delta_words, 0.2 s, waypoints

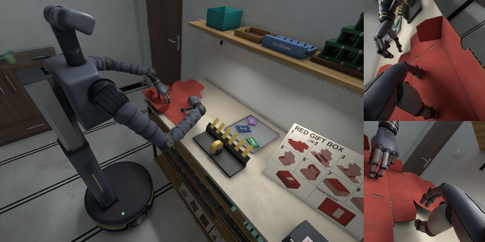R 83 761 1025, -8 82 57, -12 -57 81, 36, tips 15 21 125, 24 72 126, 6 72 126, -10 40 66, -22 39 60. L -123 791 1118, 10 99 11, -74 0 67, 85, tips 14 1 125, 23 -101 126, 6 -97 125, -10 -41 60, -21 -40 54. Base. Camera 807, 2 67 74, 100 -2 0

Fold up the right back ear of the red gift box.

R left 3 down 20 away 16 tipaway 0 open 1t500500500i500500500m500500500r500500500l500500500 L left 2 down 15 away 2 tipaway 1 tipleft 2 close 2t501500500i501502501m501500500r500499498l500499498 B500500500
